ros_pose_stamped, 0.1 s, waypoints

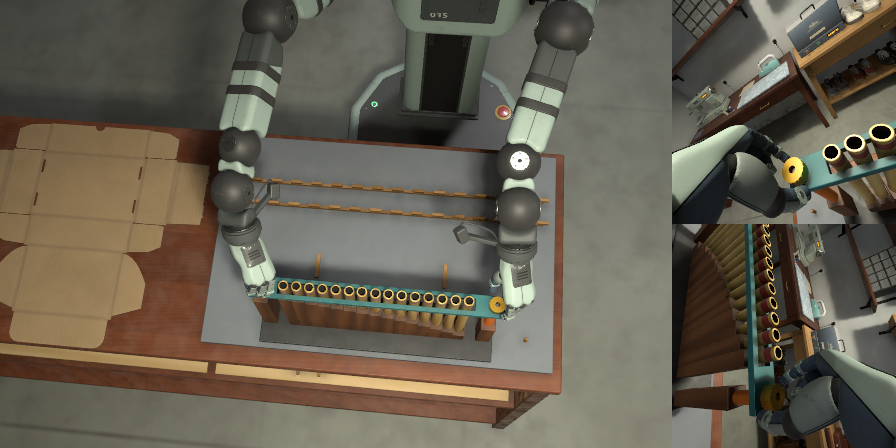R 695 -323 257, 17 -22 -96, 81 59 1, 21, tips 13 16 105, 13 63 106, 5 36 62, -8 34 55. L 695 97 259, 7 -17 -98, -93 -38 0, 21, tips 13 -16 104, 13 -63 105, 5 -36 62, -9 -34 55. Base. Camera 1066 -74 1664, -33 -8 -94, -10 99 -5
right_pose: {position: {x: 0.6954, y: -0.3233, z: 0.2571}, orientation: {x: 0.448, y: 0.883, z: -0.060, w: 0.129}}
right_gripper: {position: 0.0209}
right_thumb: {thumb_x: 0.0129, thumb_y: 0.0160, thumb_z: 0.1048}
right_index: {index_x: 0.0129, index_y: 0.0627, index_z: 0.1057}
right_middle: {middle_x: 0.0052, middle_y: 0.0362, middle_z: 0.0622}
right_ring: {ring_x: -0.0083, ring_y: 0.0338, ring_z: 0.0550}
left_pose: {position: {x: 0.6947, y: 0.0970, z: 0.2587}, orientation: {x: 0.827, y: -0.555, z: 0.077, w: 0.049}}
left_gripper: {position: 0.0207}
left_thumb: {thumb_x: 0.0130, thumb_y: -0.0162, thumb_z: 0.1040}
left_index: {index_x: 0.0125, index_y: -0.0627, index_z: 0.1051}
left_middle: {middle_x: 0.0051, middle_y: -0.0363, middle_z: 0.0618}
left_ring: {ring_x: -0.0086, ring_y: -0.0341, ring_z: 0.0550}
base: {forward: 0.0000, left: 0.0000, turn_left: 0.000}

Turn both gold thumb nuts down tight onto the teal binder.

right_pose: {position: {x: 0.6953, y: -0.3233, z: 0.2566}, orientation: {x: 0.234, y: 0.948, z: -0.050, w: 0.207}}
right_gripper: {position: 0.0119}
right_thumb: {thumb_x: 0.0129, thumb_y: 0.0220, thumb_z: 0.1048}
right_index: {index_x: 0.0130, index_y: 0.0567, index_z: 0.1057}
right_middle: {middle_x: 0.0052, middle_y: 0.0370, middle_z: 0.0618}
right_ring: {ring_x: -0.0084, ring_y: 0.0338, ring_z: 0.0558}
left_pose: {position: {x: 0.6950, y: 0.0967, z: 0.2584}, orientation: {x: 0.916, y: -0.361, z: 0.165, w: 0.062}}
left_gripper: {position: 0.0147}
left_thumb: {thumb_x: 0.0130, thumb_y: -0.0203, thumb_z: 0.1040}
left_index: {index_x: 0.0125, index_y: -0.0587, index_z: 0.1051}
left_middle: {middle_x: 0.0051, middle_y: -0.0364, middle_z: 0.0620}
left_ring: {ring_x: -0.0085, ring_y: -0.0342, ring_z: 0.0552}
base: {forward: -0.0001, left: -0.0003, turn_left: 0.000}
